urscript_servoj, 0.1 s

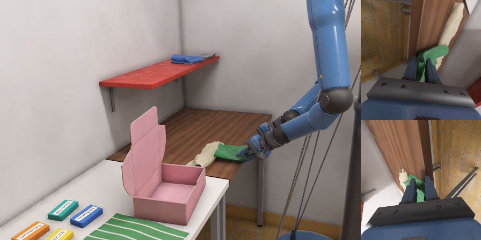R joints -55 -19 79 -65 -42 6, 357 -57 21, 78 7 -62, -62 -1 -79, 24. L joints -44 -24 82 -69 -31 6, 352 100 22, 79 -9 -61, 61 1 79, 24. Torso joints 841. Base. Camera -29 1424 642, 43 -85 -31, -90 -44 -5
servoj([-0.9536, -0.3259, 1.3737, -1.1340, -0.7247, 0.1129]) # right
rq_move(190) # right
servoj([-0.7743, -0.4201, 1.4311, -1.2044, -0.5441, 0.1019]) # left
rq_move(190) # left
set_torso([0.841])
set_base([0.000, 0.000, 0.0000])

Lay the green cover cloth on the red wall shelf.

servoj([-0.9679, -0.3314, 1.3806, -1.1314, -0.7365, 0.1189]) # right
rq_move(212) # right
servoj([-0.7901, -0.4265, 1.4378, -1.2035, -0.5566, 0.1106]) # left
rq_move(211) # left
set_base([0.000, 0.000, 0.0003])
